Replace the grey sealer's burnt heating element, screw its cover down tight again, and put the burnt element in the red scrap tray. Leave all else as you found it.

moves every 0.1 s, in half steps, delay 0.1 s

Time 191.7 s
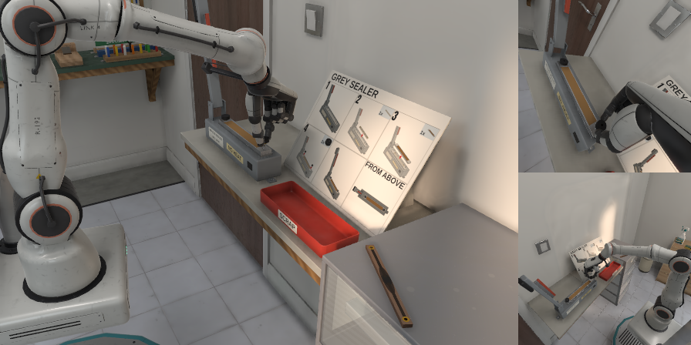C528 R502619526500600500546500589010t522544676i522588678m509564589r485561579l469559572e404531447

R498504498
R498504498
R498504500
R500506500
R500506498
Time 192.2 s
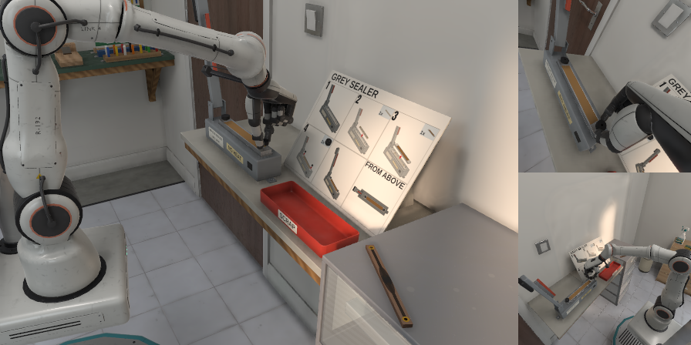C528 R502621526500600500546500589010t522544676i522588678m509564589r485561579l469559572e404531447

R498506498
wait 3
Rt500504499i501495499
Rt500501500i500499500
Rt500499500i500501500
Rt500498500i500501500
Rt500498500i500502500
Rt500497500i500502500
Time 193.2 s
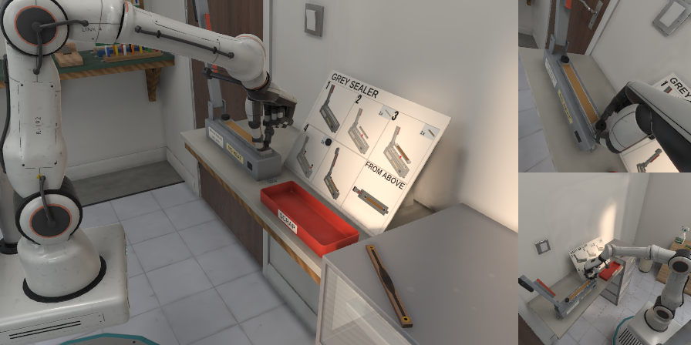C528 R502622526500600500546500589014t521542676i522591678m509564589r485561579l469559572e404531447

Rt500492500i499508500m500500503r500499502l500499502
Rt500492500m500498510r500497509l500499505
Rm500499507r500499507l501498505
Ri500502500m500497507r500499504l502496505
Rm500498506r500500503l501497505
Rl501498504
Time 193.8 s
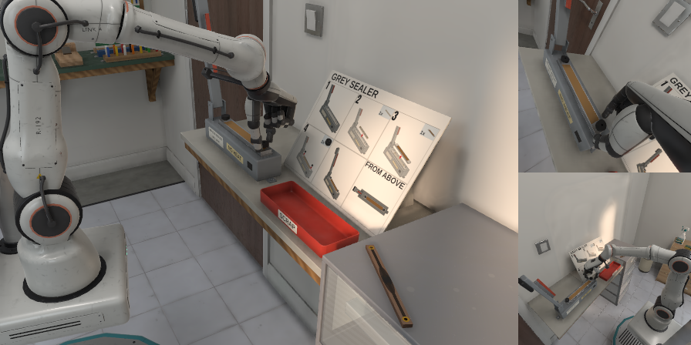C528 R502622526500600500546500589025t521534676i521599678m509561597r486559587l469556578e404531447

Rm500500503r500500503
Rm500501502r500500503l501500502
Rm500501502r500500503
Rm500501502r500499502l500501502
Rm500501502r500499502
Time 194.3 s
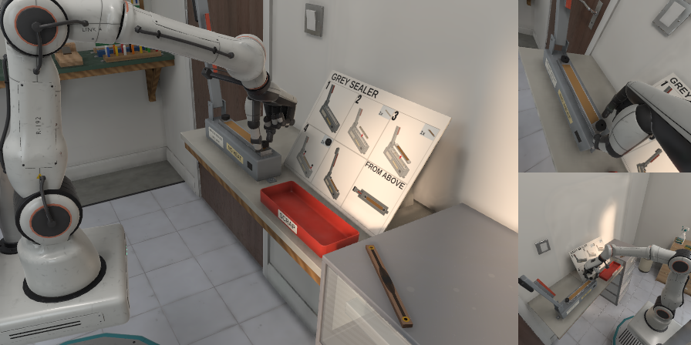C528 R502622526500600500546500589025t521534676i522600678m509560603r486558592l470555583e404531447

Rm500501502
Rm500501501
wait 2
R475496484
R459496473
R482494478
